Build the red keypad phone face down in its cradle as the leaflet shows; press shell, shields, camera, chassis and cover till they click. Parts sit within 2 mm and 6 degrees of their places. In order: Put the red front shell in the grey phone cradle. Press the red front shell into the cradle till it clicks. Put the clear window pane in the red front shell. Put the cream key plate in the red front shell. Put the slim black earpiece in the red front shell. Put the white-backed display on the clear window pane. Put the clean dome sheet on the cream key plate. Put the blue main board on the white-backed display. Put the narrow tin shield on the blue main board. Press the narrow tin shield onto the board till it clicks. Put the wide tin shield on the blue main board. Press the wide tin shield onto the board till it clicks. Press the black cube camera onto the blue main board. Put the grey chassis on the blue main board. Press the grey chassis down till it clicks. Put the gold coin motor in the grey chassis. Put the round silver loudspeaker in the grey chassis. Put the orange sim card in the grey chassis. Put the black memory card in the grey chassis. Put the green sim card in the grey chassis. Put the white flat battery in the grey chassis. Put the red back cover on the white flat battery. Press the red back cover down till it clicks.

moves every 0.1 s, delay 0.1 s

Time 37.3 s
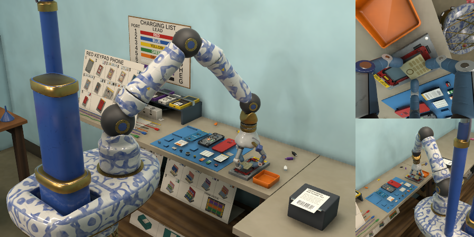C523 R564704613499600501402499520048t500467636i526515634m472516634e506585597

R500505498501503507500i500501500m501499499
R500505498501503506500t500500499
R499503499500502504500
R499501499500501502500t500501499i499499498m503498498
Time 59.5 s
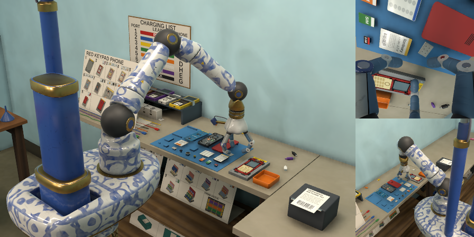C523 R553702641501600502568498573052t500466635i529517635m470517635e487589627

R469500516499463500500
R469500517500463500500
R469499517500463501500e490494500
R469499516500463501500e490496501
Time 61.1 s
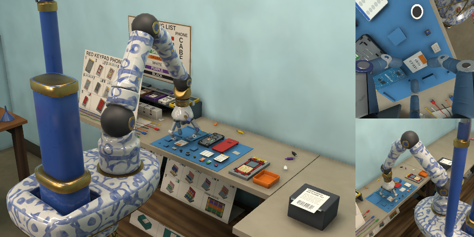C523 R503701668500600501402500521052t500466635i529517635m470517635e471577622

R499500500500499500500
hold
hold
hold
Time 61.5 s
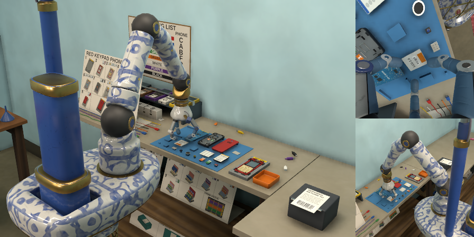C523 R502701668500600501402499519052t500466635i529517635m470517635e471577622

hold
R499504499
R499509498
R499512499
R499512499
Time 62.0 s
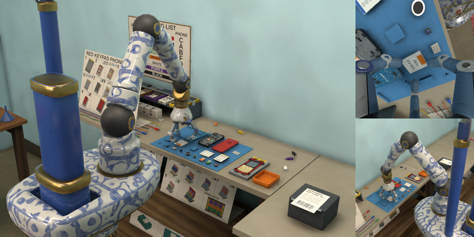C523 R502705668499600501402499519052t500466635i529517635m470517635e472579624

R499511499
R500508499
R500505499
R499503499
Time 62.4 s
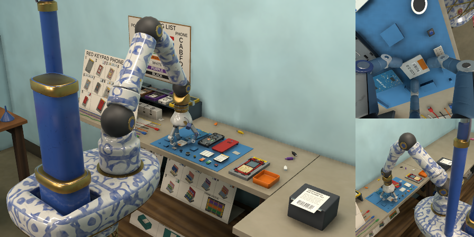C523 R502709668499600501402499520052t500466635i529517635m470517635e473581626

hold
hold
hold
Rt500505497i496498497m504498497
hold
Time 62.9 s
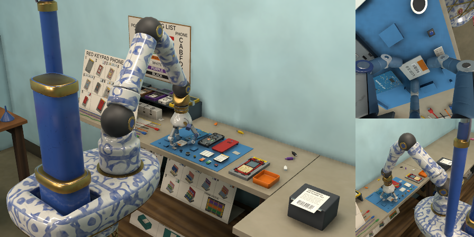C523 R502709668500600501402499520051t500467635i529517635m471517635e473581626

Ri496498498m504498498
Ri496498499m503498499
Rt500498501i498499499
Ri498499499m503498498
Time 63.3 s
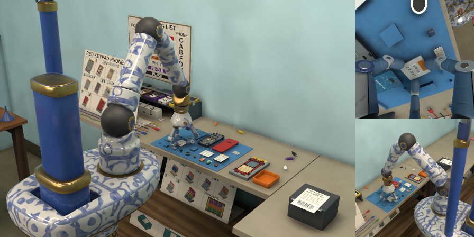C523 R502709668500600501402499520044t500469633i525514632m474515633e473581626

Rt500499501
Rt500502499
Ri499499500m502499500
hold
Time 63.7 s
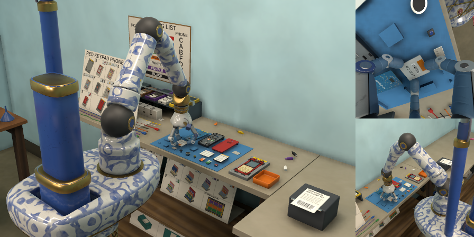C523 R502709668500600501402499520043t500468633i524514632m475515632e473581626

hold
R499495499m501498499
R501490498i499498500
R506486494
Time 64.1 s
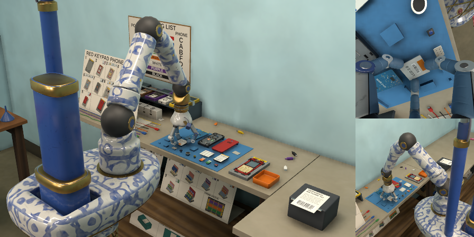C523 R502707668500600501402499520043t500469633i524514632m475515633e473580625

R515485489
R529490478
R543495469e523503491
R551499464e528507491
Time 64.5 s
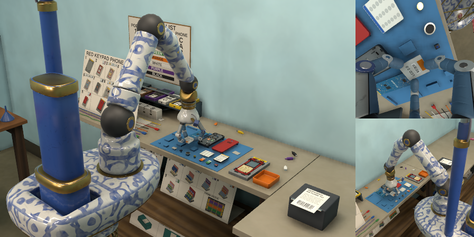C523 R515702659500600501402499519043t500469633i525513633m474514633e478578619

R552500463e531509490
R553500462e532511489
R553501462
R554501461
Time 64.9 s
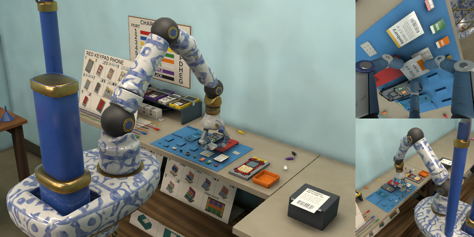C523 R539702644499600501402499519043t500469633i525513633m474514633e491581612

R554500462
R552501462
R550502464e530521490
R541503470
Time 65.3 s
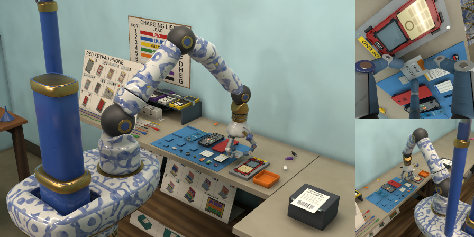C523 R563703628499600501402499519043t500469633i525513633m474514633e504587605

R529505479
R516506488
R505505495
R500502499
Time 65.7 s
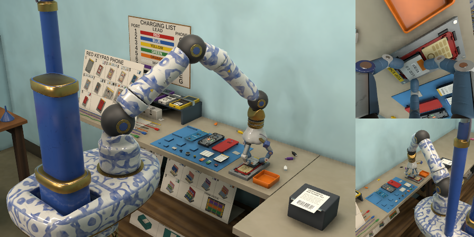C523 R572705622500600501402499519043t500469633i525513633m474514633e510591602

hold
hold
R499502500498500500500
R499505499496500501500t500501499
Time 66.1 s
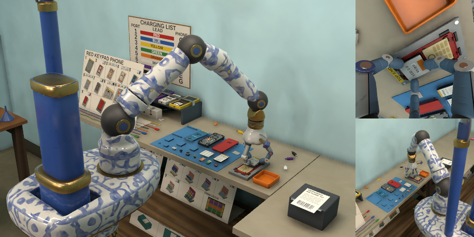C523 R572705622500600500402500519043t500469633i525513633m474514633e510592603

R498505499496500502500i500500499
R498503500m501499500
R499501500499500500500
Ri499500500
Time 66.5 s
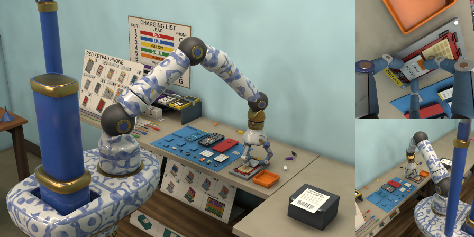C523 R572707622498600496402499520043t500469633i525513632m474515633e510594605

hold
hold
R499500499500500501500
R500500498500501502500
hold
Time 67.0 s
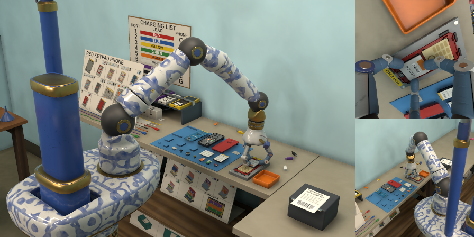C523 R572707622497600496402497520043t500469633i524513632m474515633e511594605

R499500499
hold
hold
R499499499t500500501
R499498499t500500501m500499500
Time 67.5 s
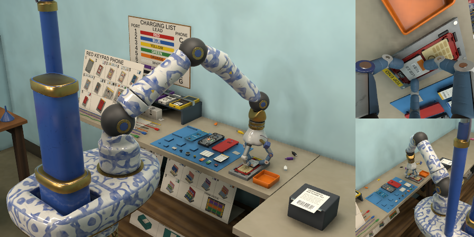C523 R572707622496600496402497520043t500469633i524513632m474515633e511594605

Rm499500500
Rt500499501i501501500m499501500
R500499499i502501500m498502500
R500497499t500498502i503502500m498502500
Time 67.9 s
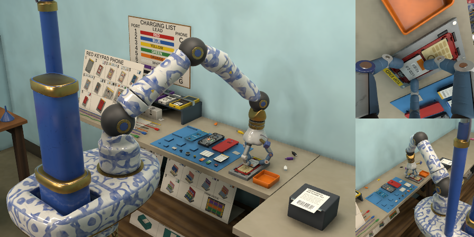C523 R572706622496600496402497520045t500468634i524514632m473515633e511594605

R499497499t500499501i504503502m497502502
R499497500t500499500
Ri503502502
hold
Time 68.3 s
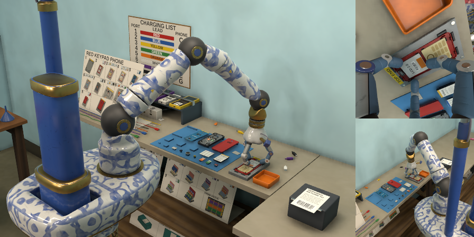C523 R572705622496600496402497520051t500467635i529517634m471517635e510594605

R499500499
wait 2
R499497499
R499495499t500498502i502501503m499501502
R497493500
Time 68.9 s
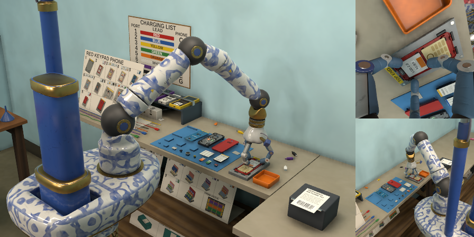C523 R572704622496600496402497520053t500466635i530517635m470517635e510593605

R494493502t500499501i501501502m499500501
R483495509501500500500
R470498517501499499500
R458499524502499499500
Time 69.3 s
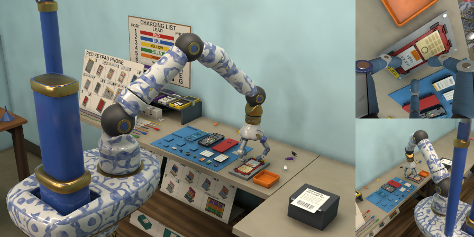C523 R565702626497600497402498520055t500465636i531518637m469518636e505588606

R450499528502500499500t500500501e474485515
R448499529502500499500
R448499530
R452499527501500500500
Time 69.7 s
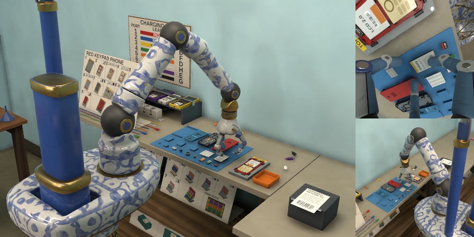C523 R542702639499600500402499520055t500465637i531518637m469517636e492580610

R460500522501500500500
R473500514501500500500
R486500507501500500500
hold
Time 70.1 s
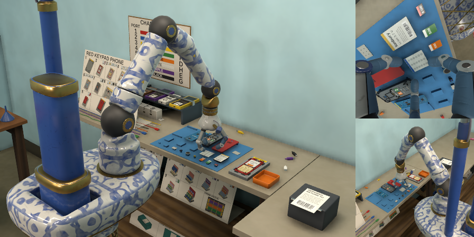C523 R530702646500600501402500520055t500465637i531518637m469517636e485577612

R498500500
hold
hold
R500504499
R500509499
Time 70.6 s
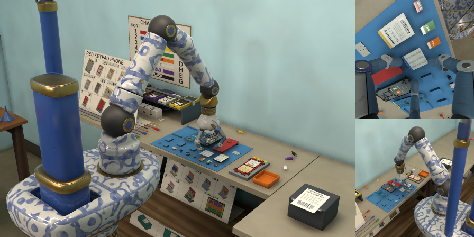C523 R529702646500600501402499520055t500465637i531518637m469517636e486578612

R500512499
R499512499
R499510499
R500508499
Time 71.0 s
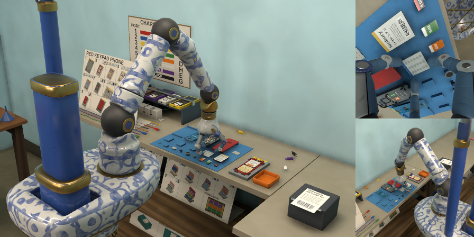C523 R529707646499600501402499520055t500465637i531518637m469517636e488580614

R500506499
R499503499
hold
hold
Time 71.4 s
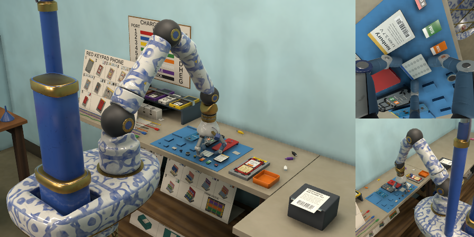C523 R529709646500600501402499520055t500465637i531518637m469517636e489581615

Rt500505495i496497495m504498496
hold
Ri496497497m504498497
Rt500497502i500500501m500499500
